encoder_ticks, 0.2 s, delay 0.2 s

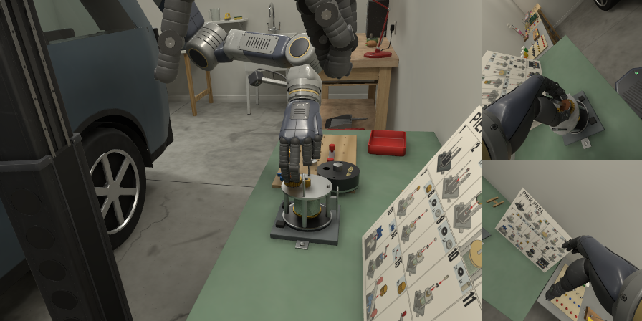R joints 93 49 -53 121 60 -100 1, 369 -393 1248, 0 0 -100, 100 0 0, 96, tips 15 -12 123, 21 106 124, 4 106 125, -13 107 122, -28 104 102. L joints 22 33 -67 70 66 -70 -71, 415 -19 969, 0 -2 -100, 19 98 -2, 21, tips 15 -28 125, 24 -65 126, 6 -64 125, -10 -41 63, -21 -39 56. Torso joints 818. Base. Camera 389 -649 1288, -11 90 -42, 99 8 -8
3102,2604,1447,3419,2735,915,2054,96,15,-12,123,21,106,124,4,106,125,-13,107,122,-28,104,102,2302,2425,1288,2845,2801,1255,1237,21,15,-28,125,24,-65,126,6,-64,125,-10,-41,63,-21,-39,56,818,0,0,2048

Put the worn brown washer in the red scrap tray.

3101,2605,1448,3419,2737,914,2055,96,15,-12,123,21,106,124,4,106,125,-13,107,122,-28,104,102,2317,2446,1274,2893,2808,1230,1282,7,15,-34,123,24,-63,125,6,-63,125,-10,-41,63,-21,-39,57,817,0,0,2048
